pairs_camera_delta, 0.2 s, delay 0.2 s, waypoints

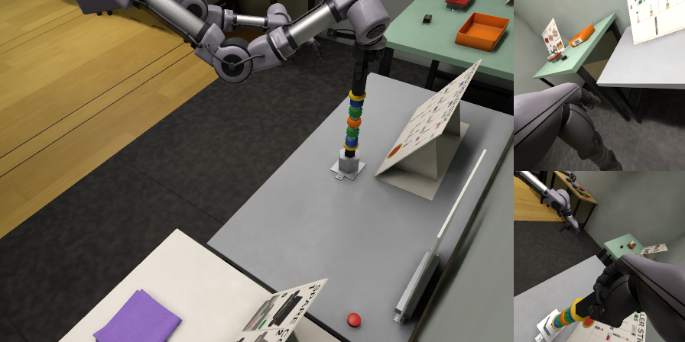R 280 -276 1043, 8 68 73, 33 -71 62, 26, tips 14 25 124, 22 66 125, 5 66 125, -11 40 63, -27 37 57. L 199 -463 1582, 8 68 73, -97 21 -8, 96, tips 15 12 123, 26 -105 124, 5 -106 125, -16 -106 122, -40 -102 103. Base. Camera 1705, -8 -68 -73

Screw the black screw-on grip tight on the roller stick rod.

R: position x=+2 y=+0 z=+0 rotation rx=+3.3 ry=+26.2 rz=+28.3 grip=-15 thumb thumb_x=+4 thumb_y=+36 thumb_z=-15 index index_x=-1 index_y=-17 index_z=-6 middle middle_x=+0 middle_y=-18 middle_z=-8 ring ring_x=+0 ring_y=+0 ring_z=-3 little little_x=+0 little_y=+0 little_z=-3 | L: position x=+0 y=+0 z=+1 | base forward=+0 left=+0 turn_left=+0.0
